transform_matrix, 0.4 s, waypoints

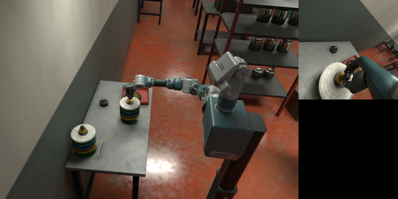R 551 -510 218, 1 -1 -100, 61 -80 2, 15, tips 14 30 124, 23 61 125, 6 60 125, -10 43 56, -22 42 51. Base. Camera 315 764 1246, 6 -78 -63, -99 -13 6
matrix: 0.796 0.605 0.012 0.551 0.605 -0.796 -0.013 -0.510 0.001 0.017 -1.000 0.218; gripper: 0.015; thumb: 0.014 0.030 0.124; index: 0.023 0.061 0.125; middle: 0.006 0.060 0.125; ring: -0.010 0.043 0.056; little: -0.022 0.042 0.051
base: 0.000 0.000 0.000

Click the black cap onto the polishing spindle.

matrix: 0.796 0.606 0.012 0.551 0.606 -0.796 -0.013 -0.509 0.002 0.018 -1.000 0.213; gripper: 0.000; thumb: 0.018 0.058 0.113; index: 0.021 0.045 0.119; middle: 0.005 0.047 0.120; little: -0.021 0.041 0.051
